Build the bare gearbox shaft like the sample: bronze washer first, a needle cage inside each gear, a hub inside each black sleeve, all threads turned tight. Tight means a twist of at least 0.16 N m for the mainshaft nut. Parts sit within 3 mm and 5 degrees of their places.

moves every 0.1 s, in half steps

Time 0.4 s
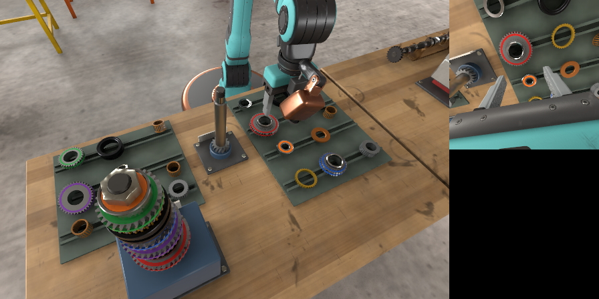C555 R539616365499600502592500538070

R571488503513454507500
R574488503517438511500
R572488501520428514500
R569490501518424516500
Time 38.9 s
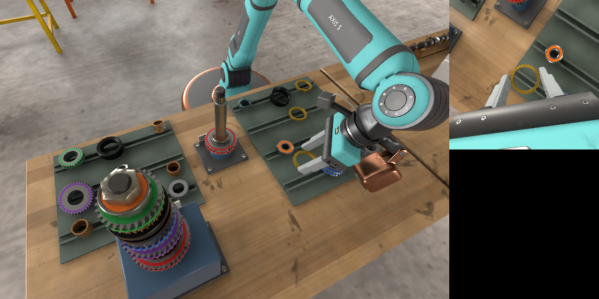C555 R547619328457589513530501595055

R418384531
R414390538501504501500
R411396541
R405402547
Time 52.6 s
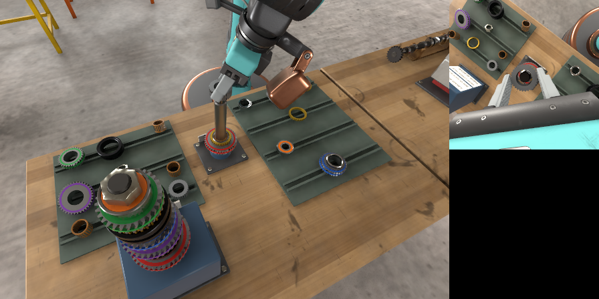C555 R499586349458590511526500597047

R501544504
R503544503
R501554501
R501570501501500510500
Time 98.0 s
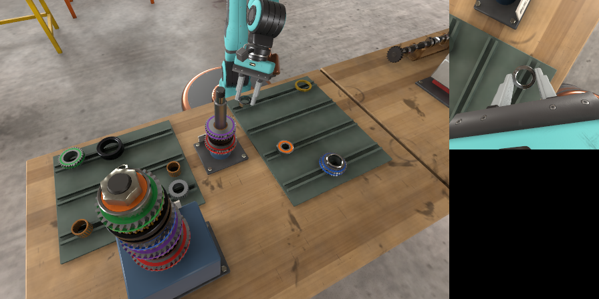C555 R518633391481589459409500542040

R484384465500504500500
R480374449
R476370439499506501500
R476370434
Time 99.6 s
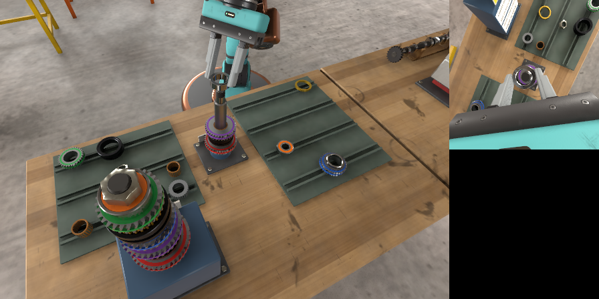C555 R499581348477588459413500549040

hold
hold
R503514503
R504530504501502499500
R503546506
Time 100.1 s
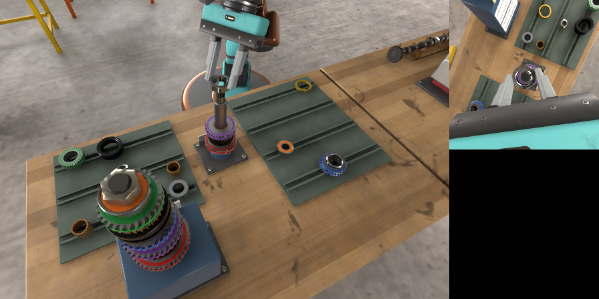C555 R499582348477588459413500549040

R501548504
R501546504
R500540503
R500540503
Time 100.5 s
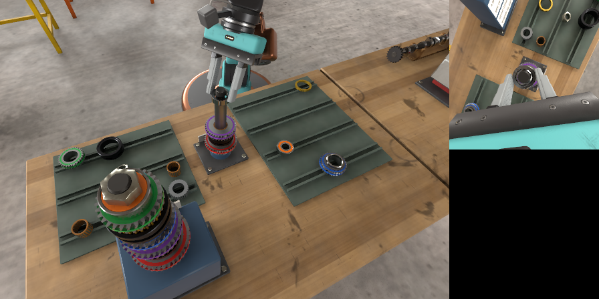C555 R499592348477589460414500550040

R500546503
R503562503
R503572503
R501570504
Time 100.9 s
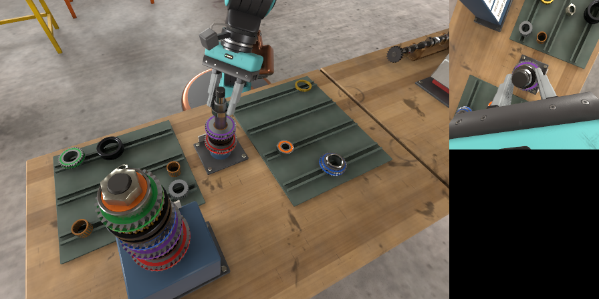C555 R499602348477589460414500550040

R500558503
R500542503
R500530503
R501516504
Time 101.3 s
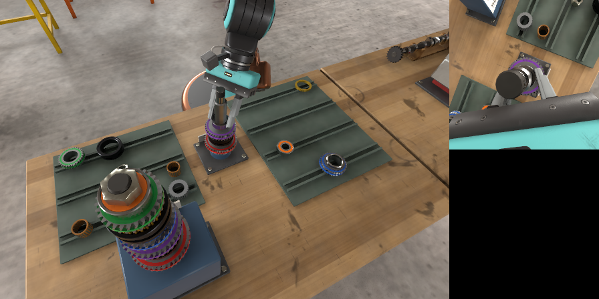C555 R499611348477589460413500550040

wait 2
R501498501
hold
R501500501500500500516
hold
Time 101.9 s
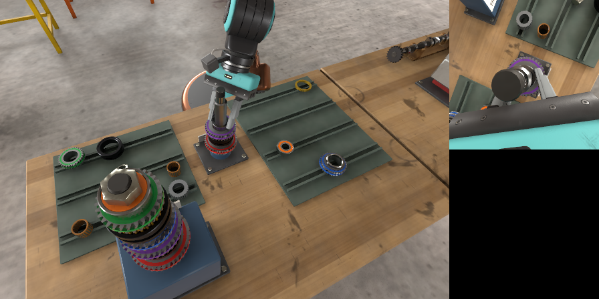C555 R499612349477589460413500550043

hold
hold
R500494503
R500484503
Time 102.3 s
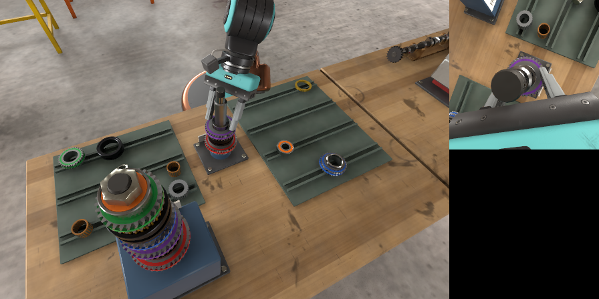C555 R499613348477589460413500550056

R499470499
R490444484
R479418465500502500492
R464400439500506500500
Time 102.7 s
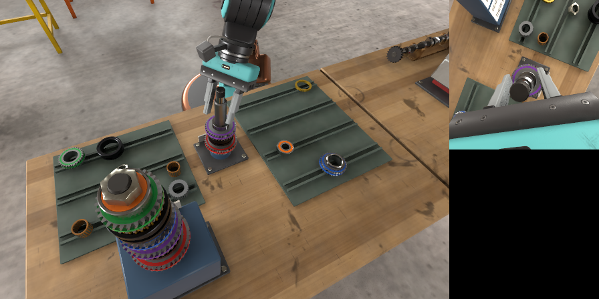C555 R498605346477589460414500550048

R453394420500508500500
R440400404499510501500
R430412397499510501500
R419430391499512501500
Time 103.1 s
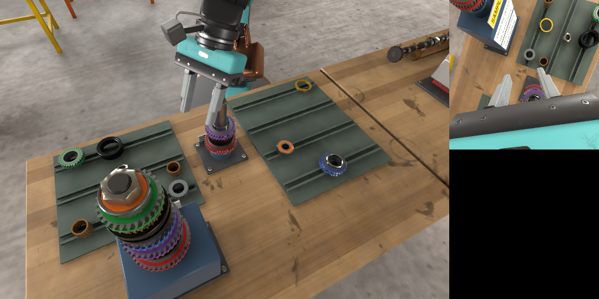C555 R487586328475589462417500555048

R411448389500512500500
R401474387500512500500
R394494391499512501500
R385518403499512501500
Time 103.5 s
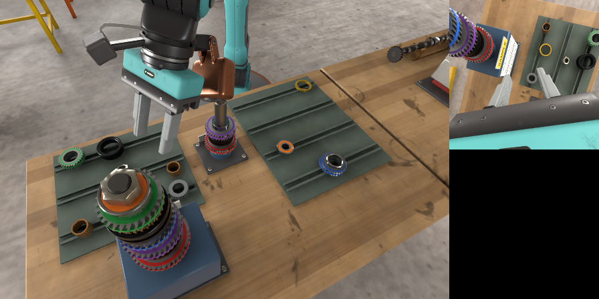C555 R469582309472589464421500561048

R382536414499514501500
R378556430499514501500
R378570441499514501500
R381582458499512501500
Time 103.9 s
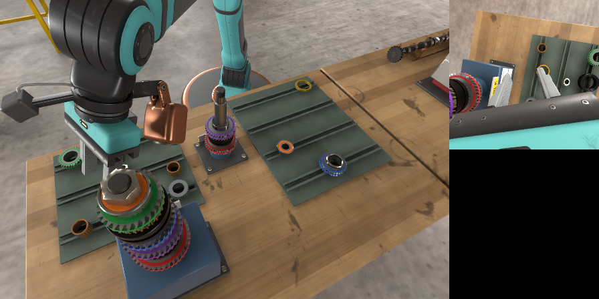C555 R448592296470589467426500568048

R384590469500512500500
R391600479500510500500
R400606488500510500500
R419606496499508501500
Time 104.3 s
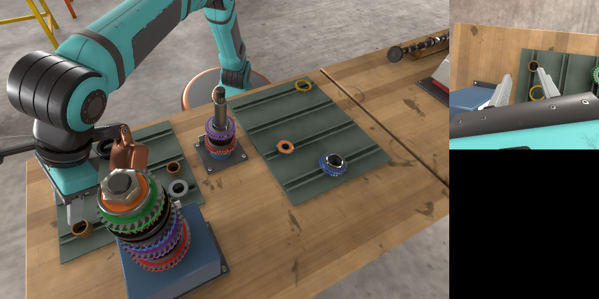C555 R429610292468589469431500572048

R442596502499506501500
R469574503
R487550504500502500500
R496526504
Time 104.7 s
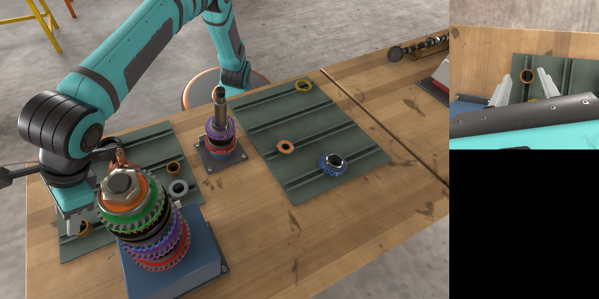C555 R423624292467589469432500573048

hold
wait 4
R503494503
hold
hold
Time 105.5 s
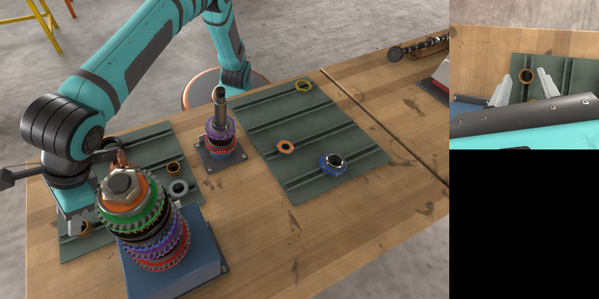C555 R423624292467589469432500574048

R503516503
R503536503
R503554503
R501554504
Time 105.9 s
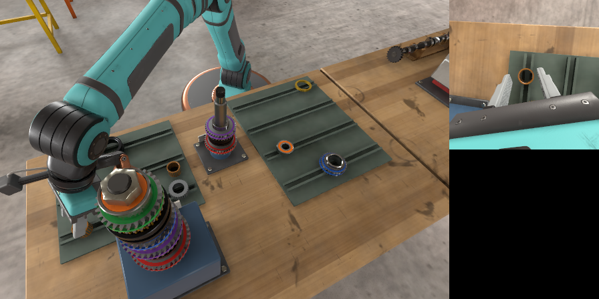C555 R423630292467589469432500574048

R501544504
R501530504
hold
R501504501
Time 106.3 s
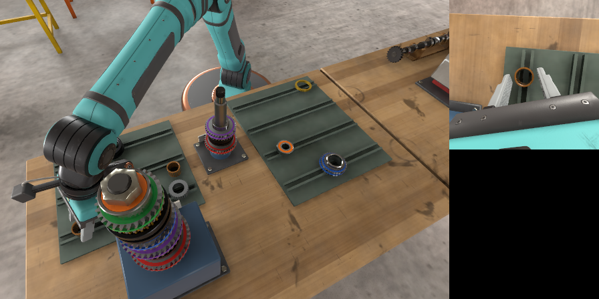C555 R423636292467589469432500574048

R501498501
hold
hold
R500496503500500500492
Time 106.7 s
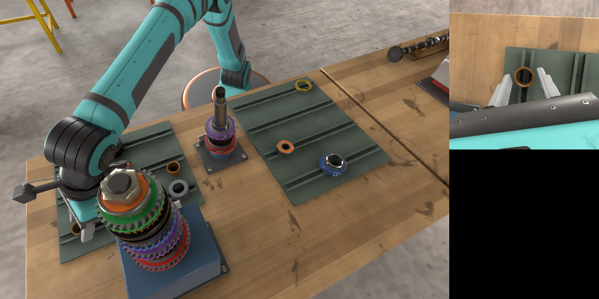C555 R423637292467589469432500574048

hold
R500496503500500500492
R501496501500500500492
R503496503500500500492
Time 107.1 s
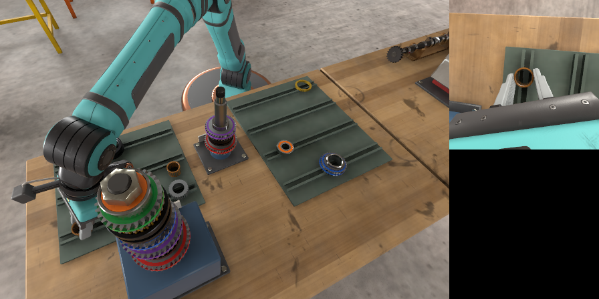C555 R423637292467589469432500574034

hold
R501492504500500500492
R504472504500500500492
R507448507
R518416516
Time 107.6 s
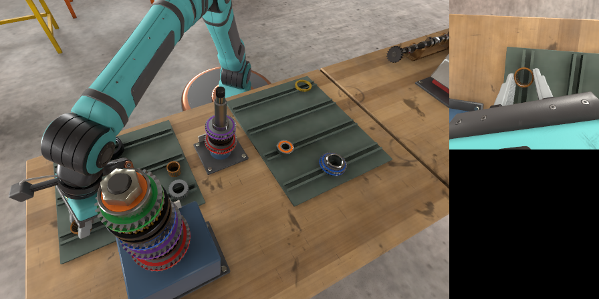C555 R424633292467589470432500574033

R531396525
R550382538499502501500
R562380548
R574382556
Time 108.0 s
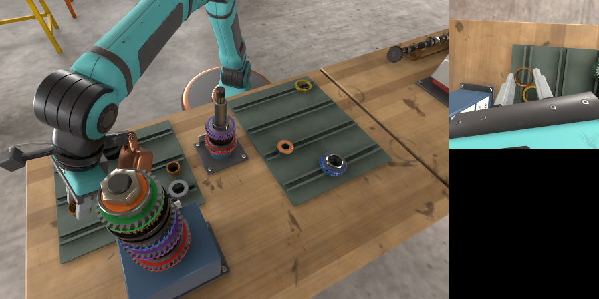C555 R431615298466589469433500574033

R581388563500502500500
R586398569
R594404573
R595414578500502500500
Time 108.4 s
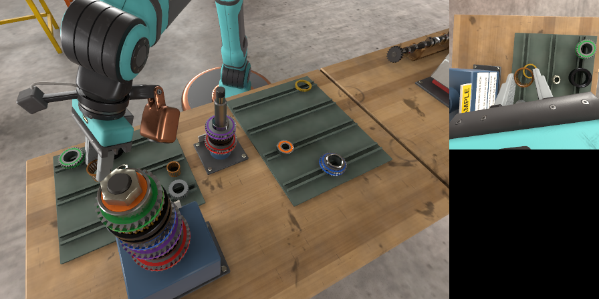C555 R443599307466589470433500575033

R601420580
R603430583500502500500
R608436585500502500500
R611448587
